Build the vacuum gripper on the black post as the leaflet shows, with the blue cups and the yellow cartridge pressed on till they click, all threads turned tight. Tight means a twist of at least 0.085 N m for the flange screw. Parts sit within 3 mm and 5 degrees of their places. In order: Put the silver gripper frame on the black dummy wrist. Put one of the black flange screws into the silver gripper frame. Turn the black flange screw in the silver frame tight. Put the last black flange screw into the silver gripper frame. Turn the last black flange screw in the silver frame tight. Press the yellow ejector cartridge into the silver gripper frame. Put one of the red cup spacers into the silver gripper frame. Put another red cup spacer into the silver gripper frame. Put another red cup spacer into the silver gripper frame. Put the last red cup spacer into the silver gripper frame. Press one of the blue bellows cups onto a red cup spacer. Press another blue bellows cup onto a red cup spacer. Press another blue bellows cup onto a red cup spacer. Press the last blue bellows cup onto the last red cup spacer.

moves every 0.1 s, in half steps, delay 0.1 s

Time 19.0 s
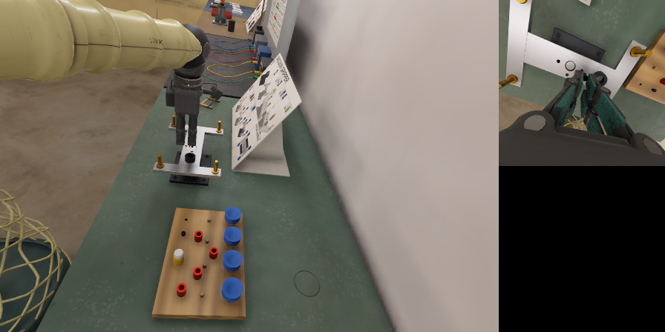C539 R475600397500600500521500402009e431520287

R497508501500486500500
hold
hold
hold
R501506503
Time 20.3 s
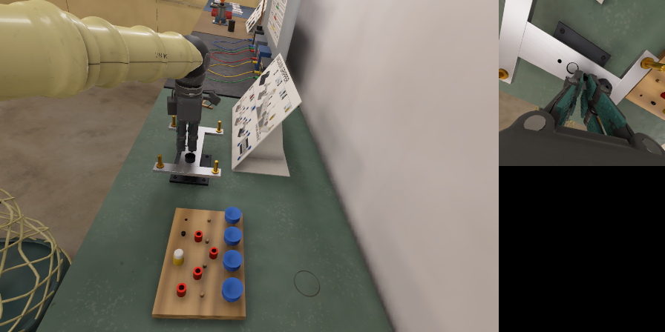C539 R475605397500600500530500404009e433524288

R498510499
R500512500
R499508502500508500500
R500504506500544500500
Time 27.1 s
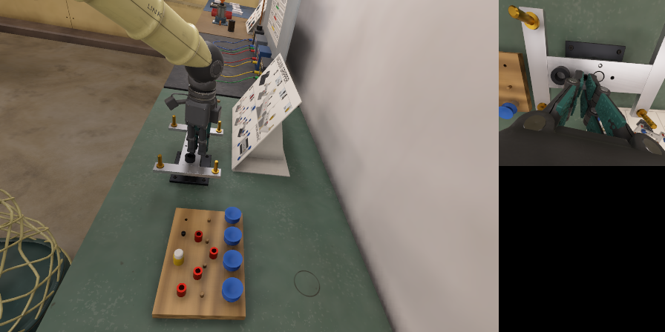C539 R483607397500600501519500598008e412489323

R500498500500500500500
R500500500500500500510
R500500500500500500508
hold
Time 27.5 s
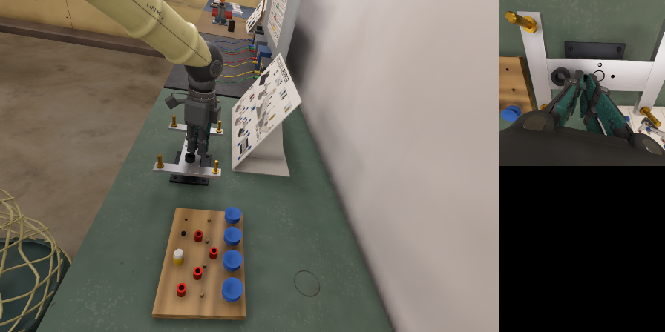C539 R483607397500600500521500598010e412488323

hold
R499498502500494500500
R499498508500454500500
R499500513500408500500e535534460
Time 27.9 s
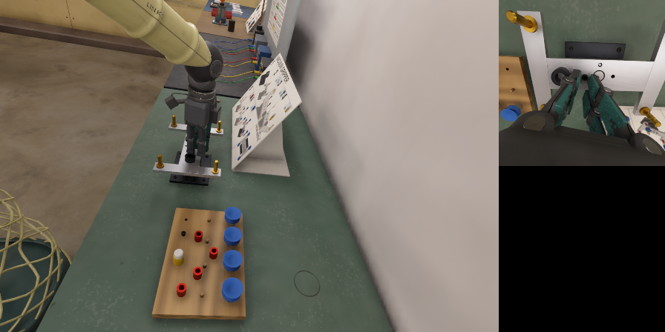C539 R483607397500600500519500598016e412488323

R499502515502386501500e542546447
R494502515501382503500e540546451
R488500515502382501500e536546456
R486500514502382501500e531544458
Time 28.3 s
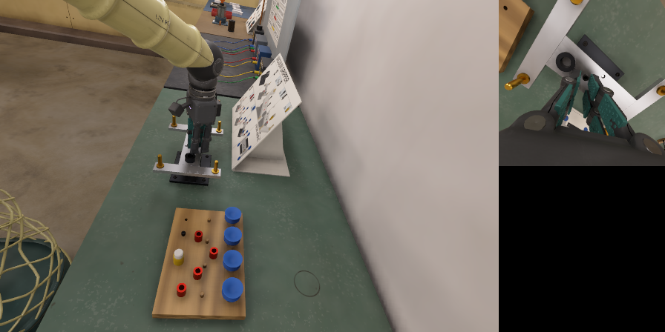C539 R482607400499600500445500583016e419497314

R484502509502380501500e529544458
R483500504502380501500e526542459
R483500500502384501500e524542460
R484500498502386501500e521542461
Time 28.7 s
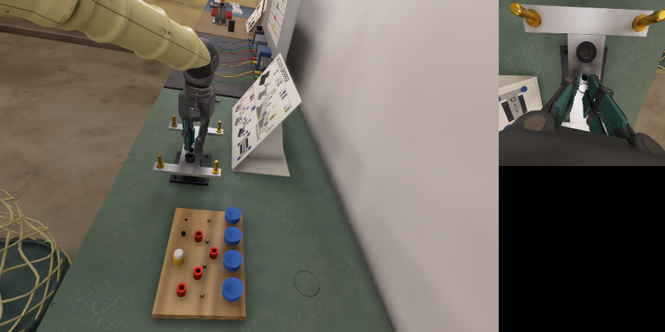C539 R479607402500600500400500509016e426506305

R485500494502388501500e521540463
R488500491500390500500e518538464
R489500489500392500500e517538466
R491502490502392501500e515540465
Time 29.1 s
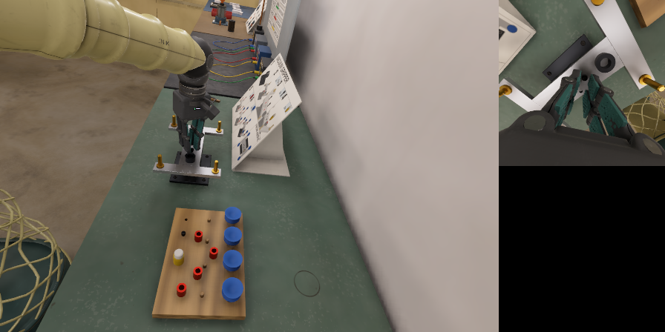C539 R476606401500600500427500432016e430514296

R495500490502412501500e511532472
R498500493500454500500
R498500499500488500484
hold
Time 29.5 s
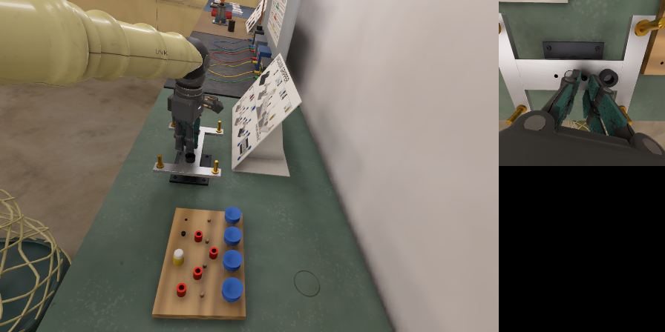C539 R475607399500600500479500402016e432521291

hold
hold
R500500504500522500500
R503500510500564500500
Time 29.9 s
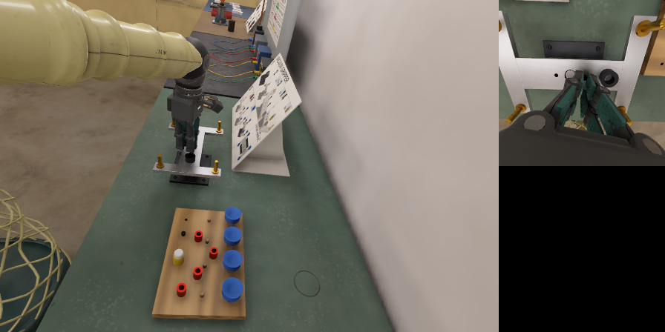C539 R474607399500600500479500402008e432521291

R506500513500596500500e489468530
R508500512498606499500e488468532
R511500511498608499500e486466535
R514500508498610499500e482462536
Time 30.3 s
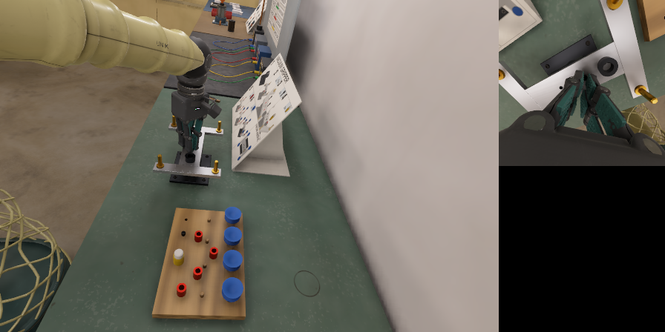C539 R476607401500600500427500432008e430515296

R515500506498612499500e479458539
R516500502498616499500e477458538
R516500498496618499500e474456539
R515500495496618499500e471456542
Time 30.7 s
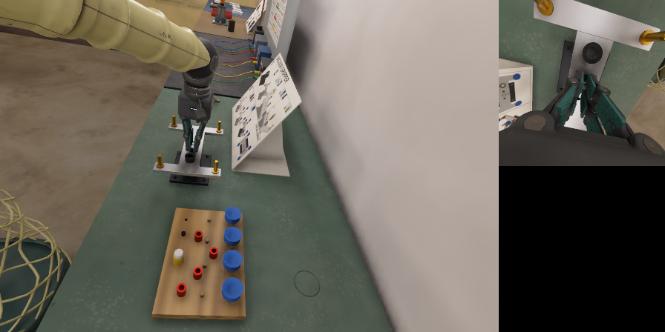C539 R479607402499600501401499510008e426506304

R514500490496618499500e468454544
R511500489496618499500e466454545
R508500486496620499500e462452548
R504500484496620499500e459452551
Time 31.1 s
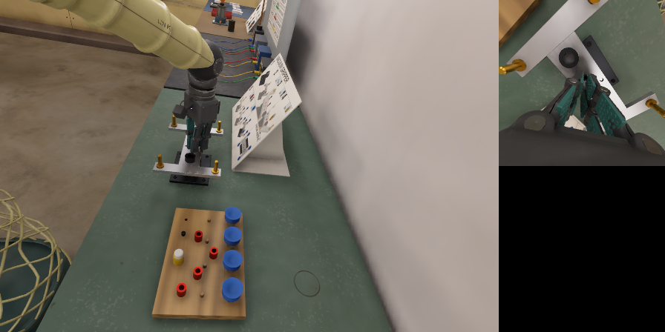C539 R482607400499600501446499584008e420497313

R500500483496614499500e458456553
R500498489496574499500e472472539
R500500496496528500500
hold
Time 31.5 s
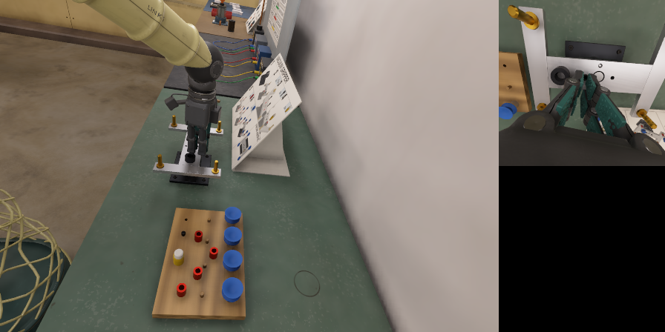C539 R483607397500600501519499598008e413489322

R500500500500500500500
hold
R500500500500500500510
R500500500500500500508
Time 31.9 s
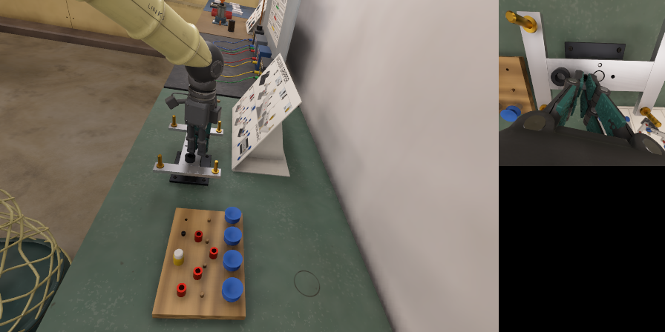C539 R483607397500600500521500598008e412489323

hold
hold
R499498502500494500500
R500498506500454500500
